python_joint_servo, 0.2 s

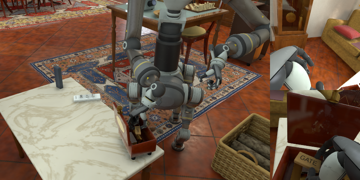R joints 41 6 -35 67 -29 -74 132, 653 -153 118, 44 10 -89, 14 -99 -5, 11, tips 15 22 91, 14 54 92, 6 38 53, -8 36 48, -18 35 43. L joints 39 55 -56 124 -8 -43 136, 559 116 315, 33 -75 -58, -87 -48 13, 23, tips 14 -15 91, 14 -64 91, 5 -37 62, -8 -34 56, -18 -32 50. Torso joints 167. Camera 1453 -148 819, -85 -3 -53, -6 100 5
right.servo_j([0.716, 0.108, -0.607, 1.169, -0.503, -1.285, 2.307])
right.gripper.move(0.011)
right.move_thumb(0.015, 0.022, 0.091)
right.move_index(0.014, 0.054, 0.092)
right.move_middle(0.006, 0.038, 0.053)
right.move_ring(-0.008, 0.036, 0.048)
right.move_little(-0.018, 0.035, 0.043)
left.servo_j([0.673, 0.968, -0.973, 2.165, -0.141, -0.752, 2.367])
left.gripper.move(0.023)
left.move_thumb(0.014, -0.015, 0.091)
left.move_index(0.014, -0.064, 0.091)
left.move_middle(0.005, -0.037, 0.062)
left.move_ring(-0.008, -0.034, 0.056)
left.move_little(-0.018, -0.032, 0.050)
torso.move(0.167)

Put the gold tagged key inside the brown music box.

right.servo_j([0.719, 0.107, -0.609, 1.155, -0.505, -1.270, 2.309])
right.gripper.move(0.000)
right.move_thumb(0.015, 0.023, 0.090)
right.move_index(0.015, 0.050, 0.090)
right.move_ring(-0.008, 0.036, 0.047)
right.move_little(-0.018, 0.035, 0.042)
left.move_middle(0.005, -0.037, 0.061)
left.move_little(-0.017, -0.032, 0.049)
